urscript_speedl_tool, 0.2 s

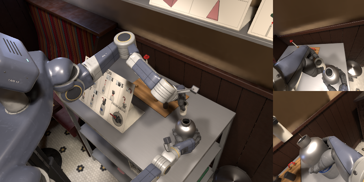R 138 928 611, 10 30 95, 100 -1 -10, 90, tips 17 -10 123, 22 95 125, 4 95 125, -12 96 122, -27 91 108. L 127 760 639, 27 96 -6, -23 0 -97, 16, tips 15 -24 124, 15 -65 125, 7 -45 63, -10 -43 56, -22 -42 51. Base. Camera 1902, -8 71 70, 99 11 0

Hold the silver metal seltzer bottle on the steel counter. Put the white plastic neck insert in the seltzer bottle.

speedl(in_tool([0.000, 0.000, 0.000, 0.00, 0.00, 0.00]), a=5) # right
rq_move(56) # right
set_thumb([0.000, 0.000, 0.000]) # right
set_index([0.000, 0.000, 0.000]) # right
set_middle([0.000, 0.000, 0.000]) # right
set_ring([0.000, 0.000, 0.000]) # right
set_little([0.001, -0.005, 0.001]) # right
speedl(in_tool([0.058, 0.112, 0.006, -0.12, -0.02, 0.48]), a=5) # left
rq_move(253) # left
set_thumb([0.000, 0.000, 0.000]) # left
set_index([-0.001, -0.004, 0.003]) # left
set_middle([0.000, 0.000, 0.000]) # left
set_ring([0.000, 0.000, 0.000]) # left
set_little([0.000, 0.000, 0.000]) # left
set_base([0.000, 0.000, 0.00])
